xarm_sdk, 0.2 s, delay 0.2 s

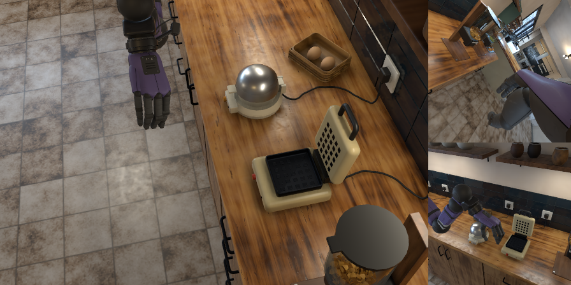R 618 -36 410, 18 -25 -95, 96 25 12, 44, tips 15 17 122, 21 78 123, 4 76 123, -12 77 120, -28 81 107. Camera 1306 3 1213, -59 7 -81, 19 98 -5
arm.set_servo_cartesian([618.4, -36.3, 409.8, 173.0, 16.4, 102.6])
arm.set_gripper_position(406)
arm.move_thumb(15.0, 17.2, 122.3)
arm.move_index(21.1, 77.6, 122.9)
arm.move_middle(4.0, 75.7, 123.1)
arm.move_ring(-12.4, 77.4, 119.9)
arm.move_little(-27.7, 80.6, 106.7)

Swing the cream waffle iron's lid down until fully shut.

arm.set_servo_cartesian([615.8, 62.7, 394.2, 167.2, 20.8, 110.0])
arm.set_gripper_position(315)
arm.move_thumb(15.1, 25.3, 120.9)
arm.move_index(21.2, 70.4, 122.8)
arm.move_middle(4.1, 72.9, 122.7)
arm.move_ring(-12.5, 75.7, 119.9)
arm.move_little(-27.7, 77.2, 107.7)
